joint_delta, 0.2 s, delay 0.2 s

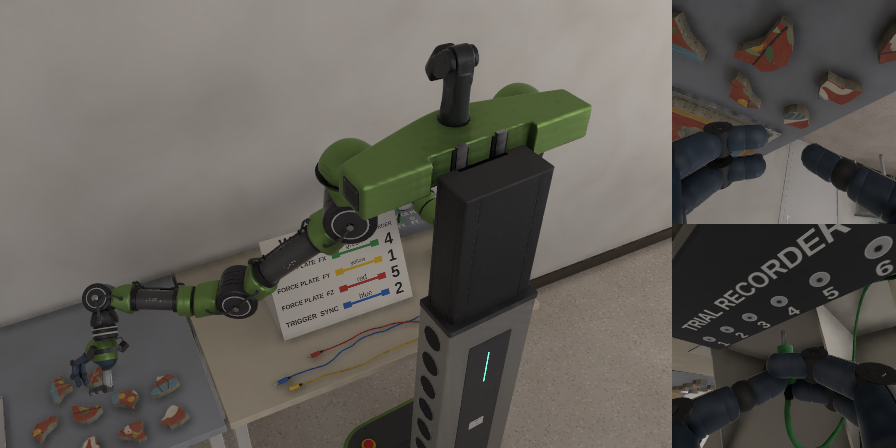R joints -4 18 82 58 -91 157, 506 -23 116, -53 47 -71, -64 -77 -3, 0, tips 0 -7 128, 12 -2 128, -12 12 133. L joints 61 41 52 -48 -101 -30, 289 871 135, -14 60 -79, -93 -36 -11, 23, tips 0 21 130, 12 -19 131, -12 -19 131. Torso joints 631. Base. Camera -890 757 1487, 68 -35 -65, -48 -88 -3

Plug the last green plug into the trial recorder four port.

R501501489515506493500t500507495i500498498m500488493 L500500500500500500499t500500500i500500500m500499500 B500500500
